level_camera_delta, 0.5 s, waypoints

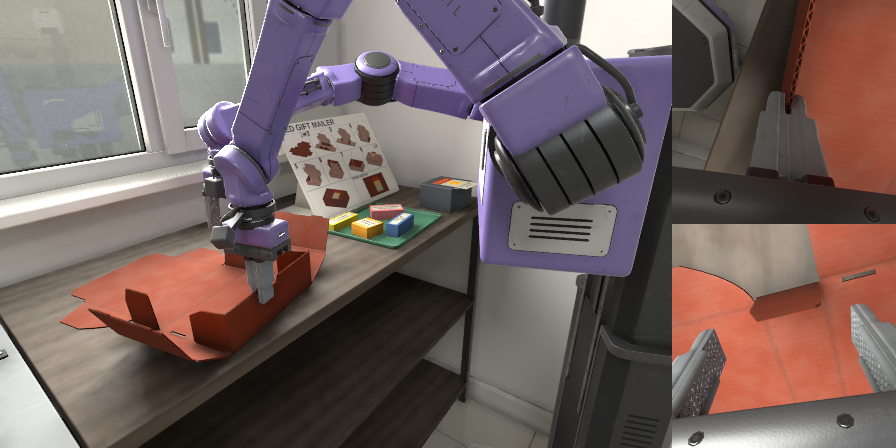R -233 284 775, -8 100 4, 84 9 -54, 94. L -133 320 561, 0 100 0, -89 0 45, 2. Base. Camera 382, -2 35 94, 100 4 0

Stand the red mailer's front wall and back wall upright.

R506561498500501500500 L500503501500500500498 B500500500
